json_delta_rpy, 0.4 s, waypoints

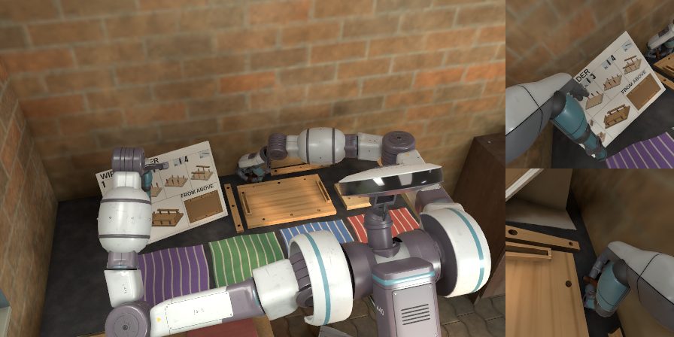R 846 207 -1, 12 -4 -99, 61 80 4, 4, tips 24 40 133, 27 74 135, 9 54 81. L 593 613 247, 0 0 -100, -100 0 0, 119, tips 21 14 152, 30 -130 154, 6 -130 154. Base. Camera -582 509 1261, 76 -17 -63, -22 -97 -1

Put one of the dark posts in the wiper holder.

{"right": {"position": {"x": -0.9, "y": 0.0, "z": 2.9}, "rotation": {"roll": -0.1, "pitch": 0.0, "yaw": 0.0}, "grip": 0.00, "thumb": {"thumb_x": -0.2, "thumb_y": 2.5, "thumb_z": -0.8}, "index": {"index_x": -0.1, "index_y": -3.0, "index_z": -0.9}, "middle": {"middle_x": 0.0, "middle_y": 0.0, "middle_z": -0.1}}, "left": {"position": {"x": 0.2, "y": 0.0, "z": -0.1}}}
